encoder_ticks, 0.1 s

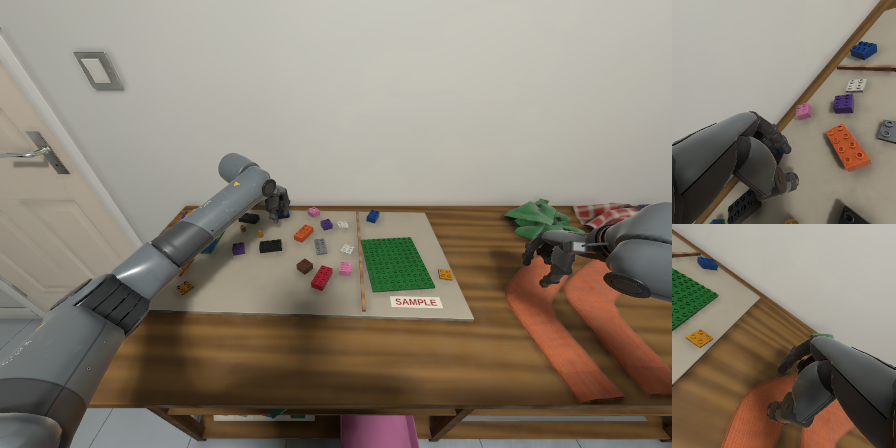R joints 34 121 -49 128 75 -34 51, 509 -427 106, 0 0 -100, 99 -12 0, 26, tips 17 17 124, 26 75 124, 6 44 75, -13 40 67. L joints 54 42 -36 77 52 -68 17, 741 215 69, 0 0 -100, -96 27 0, 28, tips 17 -24 123, 26 -69 124, 6 -69 124, -13 -40 67. Torso joints 537. Base. Head 3 38. Camera 137 4 505, 79 4 -61, 5 -100 0
2429,3422,1486,3507,2900,1659,2631,26,17,17,124,26,75,124,6,44,75,-13,40,67,2660,2529,1638,2929,2639,1272,2244,28,17,-24,123,26,-69,124,6,-69,124,-13,-40,67,537,0,0,2048,2080,2476

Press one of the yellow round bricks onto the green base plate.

2429,3422,1486,3506,2900,1659,2630,27,17,17,124,26,76,125,6,44,75,-13,40,67,2606,2590,1678,3011,2664,1252,2239,28,17,-24,123,25,-69,125,6,-69,124,-13,-40,67,537,0,0,2048,2080,2476
